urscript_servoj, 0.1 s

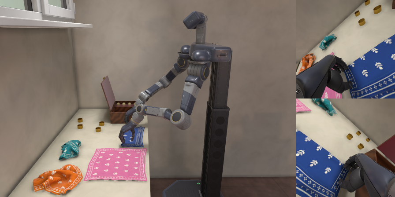R joints 49 48 -106 87 17 -57 63, 493 -142 840, -7 0 -100, 100 0 -7, 38, tips 15 20 124, 21 73 125, 4 73 125, -12 74 121, -28 76 109. L joints 46 38 -94 85 12 -61 52, 503 124 841, -7 0 -100, -100 0 7, 38, tips 15 -20 125, 21 -73 126, 4 -74 125, -12 -74 122, -27 -76 109. Torso joints 692. Base. Camera 392 1490 1542, -2 -96 -29, -100 2 0
servoj([0.8491, 0.8353, -1.8557, 1.5182, 0.3014, -0.9963, 1.0934]) # right
rq_move(154) # right
set_thumb([0.015, 0.020, 0.124]) # right
set_index([0.021, 0.073, 0.125]) # right
set_middle([0.004, 0.073, 0.125]) # right
set_ring([-0.012, 0.074, 0.121]) # right
set_little([-0.028, 0.076, 0.109]) # right
servoj([0.7993, 0.6574, -1.6422, 1.4760, 0.2077, -1.0597, 0.9142]) # left
rq_move(153) # left
set_thumb([0.015, -0.020, 0.125]) # left
set_index([0.021, -0.073, 0.126]) # left
set_middle([0.004, -0.074, 0.125]) # left
set_ring([-0.012, -0.074, 0.122]) # left
set_little([-0.027, -0.076, 0.109]) # left
set_torso([0.692])
set_base([0.000, 0.000, 0.0000])

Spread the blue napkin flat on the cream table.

servoj([0.8658, 0.8218, -1.8793, 1.4936, 0.2198, -0.9384, 1.1330]) # right
rq_move(153) # right
set_middle([0.004, 0.074, 0.125]) # right
servoj([0.8174, 0.6355, -1.6579, 1.4523, 0.1377, -0.9941, 0.9376]) # left
rq_move(154) # left
set_index([0.021, -0.074, 0.125]) # left
set_base([0.000, 0.000, 0.0002])
